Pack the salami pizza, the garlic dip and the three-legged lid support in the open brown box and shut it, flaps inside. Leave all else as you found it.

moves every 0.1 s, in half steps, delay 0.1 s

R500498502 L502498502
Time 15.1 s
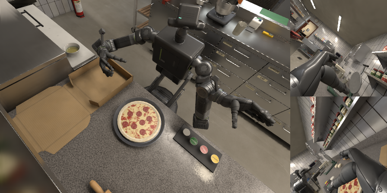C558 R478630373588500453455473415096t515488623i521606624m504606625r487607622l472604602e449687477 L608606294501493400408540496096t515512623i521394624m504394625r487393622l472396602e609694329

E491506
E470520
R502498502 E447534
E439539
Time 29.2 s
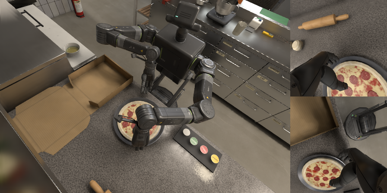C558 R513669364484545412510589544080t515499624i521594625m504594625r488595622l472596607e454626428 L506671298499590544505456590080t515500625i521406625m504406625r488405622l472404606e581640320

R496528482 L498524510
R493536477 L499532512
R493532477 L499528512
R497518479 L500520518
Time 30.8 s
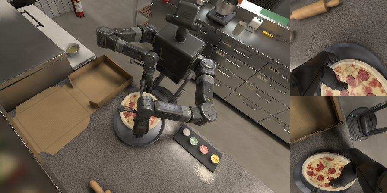C558 R512676361485548414510588547079t515499624i521594626m503592626r488595621l472597606e454630426 L507679316499587550505450586081t515501625i521405625m504405626r488405621l472404606e585644319

R504496540508500498500 L505496529510500497500i500501500m500504500e500494500
R503494538509500500500 L503494528511500499500e500490500
R504496536511500499500 L501496524509500500500e500492500
R503498525513500498500l500501500 L502496513511500499500
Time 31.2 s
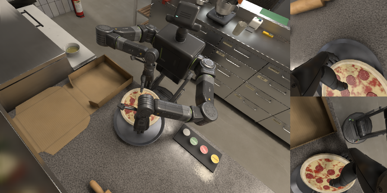C558 R513676368485553417511585552079t515499624i521594625m503594626r488595621l473595607e453629428 L507678321500583556504444583080t515501625i521406625m504406625r488405621l472404606e586643319

R502502513515500499500 L501496502513500498500r500499500
R501504506517500498500 L500498496513500498500
R502504504519500497500 L499498494513500498500
R502504504519500497500 L501498493513500498500m501500500
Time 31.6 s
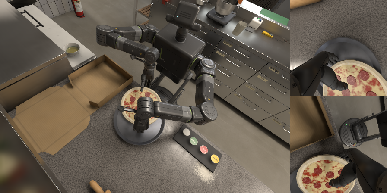C558 R513677371486562422512579560079t515499624i521594625m503594626r488595621l473595607e453628427 L507678322501578562504438578079t515500625i521406625m504408625r488405621l472404606e585642319

R502502504517500498500 L500498491513500498500m500498500
R502502504517500498500 L498498492513500498500
R500502504515500499500 L499498494511500499500m500498500
R500502504511500499500 L501496497507500501500
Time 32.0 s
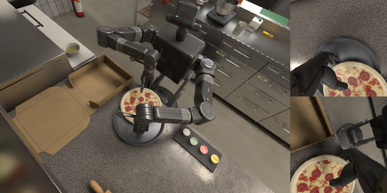C558 R513678371487571431513571570080t515499624i521594625m503594626r488595621l473595607e455629425 L507678320502573569503431573079t515500625i521406625m504407625r488405621l472404606e583643319

hold
L501498502
R501498502
hold
hold
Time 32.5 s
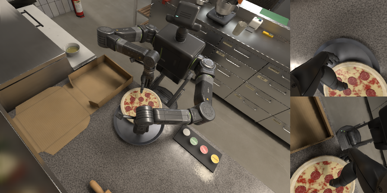C558 R513678372487573433513568572079t515499624i521594625m503594626r488595621l473595607e455629424 L507677320502571570503430571080t515500625i521406625m504406625r488405621l472404606e583644319

R499498503498500501500 L501496506506500499500
R498498501496500500500 L501496511513500498500e496492502
R498496501494500501500 L500496513516500497500e493490504
R498496501492500502500 L500496513514500497500e495490503
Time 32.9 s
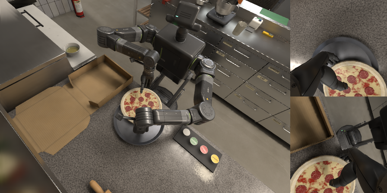C558 R513678371487572432513570571079t515499624i521594625m503594626r488595621l473595607e455629425 L507677321502567574503426567080t515500625i521406625m504406625r488405621l472404606e583643319

R499494498492500502500 L501496515511500499500
R500494496491500500500 L502496517r500501500
R499488494491500500500 L503492519
R499484494492500502500 L503488519
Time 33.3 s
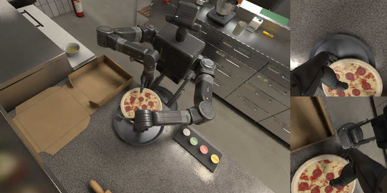C558 R513677370486568428513574566080t515499624i521596625m503594626r488596621l473595607e454629426 L507677324502563578502422563081t515500625i521404625m504406625r487404621l472404606e583642319

R499478494 L501480515496500500500r500502501
R501474497 L500472509494500501500
R499468498i500497501l499501500 L499466507494500501500i500503501r500503501e499472503
R500464500i500496501r500497501e503478505 L499462507494500501500l501501500e500462504
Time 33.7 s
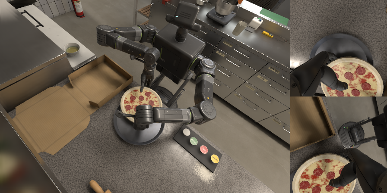C558 R512674370486566426512575565081t515499624i521597625m503594626r488596621l473595607e455627426 L507673325502565576502424565081t515500625i521404625m504406625r487403622l472403606e583641319

R499458498502500499500l499501500e504474504 L499456507494500501500i500504501r500504500e498460505
R499452498505502497500i500495501 L502452508494500501500i500505501e498464505
R499450498506502499500i500495501r500497500 L502450508494500501500l500499500e496464506
R501452497506500499500i500494501 L501452506494500501500e497458508
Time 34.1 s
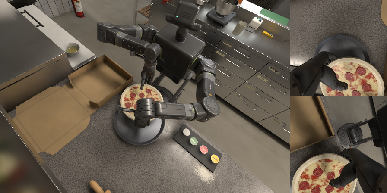C558 R512666370486568428513573567081t515499624i521596625m503594626r488595622l472596607e456623427 L507666325502568573503426568081t515500625i521404625m504406625r488405622l472404606e583634320

R501466497 L499466507496500500500i500505501l500502501e497466508
Ri499494501 Ll500502501e496484504
hold
Li499505501
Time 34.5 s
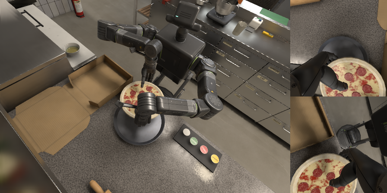C558 R512661369487570430513571569080t515499624i521595625m503594626r488594622l472595607e457619426 L507661325501570572502428570080t515500625i521405625m504406625r488406622l472404607e583628321

Rr500499500 Lr500501500
R500498500i500494501
R485498510 L486496516i500506500
R463498520500498500500i500494500 L468498529497498499500
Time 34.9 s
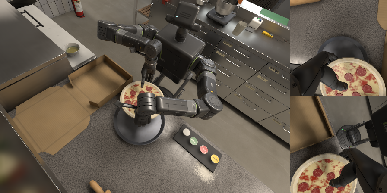C558 R512661370486570430512571569080t515499624i521595626m503594626r488594622l472595607e456620427 L507661325501570572502428570080t515500625i521405626m504406625r488406621l472404607e583628321

R438498533503496501500 L446498544496496500500
R421500543504494500500 L433498553496494500500
R415500549504494500500r500499500 L424498558496494500500
R413500550504494500500r499500500e457522590 L423500560496494500500
